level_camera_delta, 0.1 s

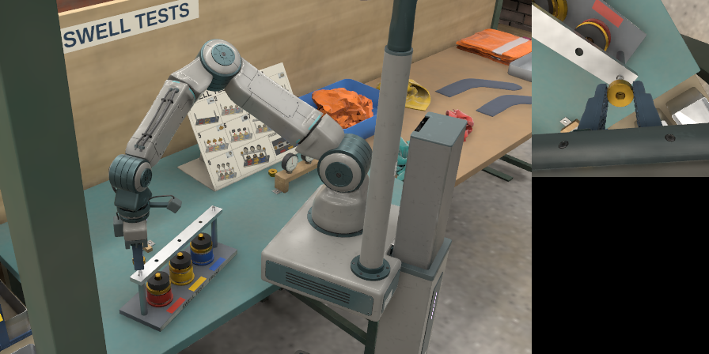R -262 951 1180, 0 100 0, 18 0 -98, 27. Base. Camera 1967, 1 53 85, 100 -2 0

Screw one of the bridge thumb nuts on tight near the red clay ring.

R501515500500500500490 B500500500
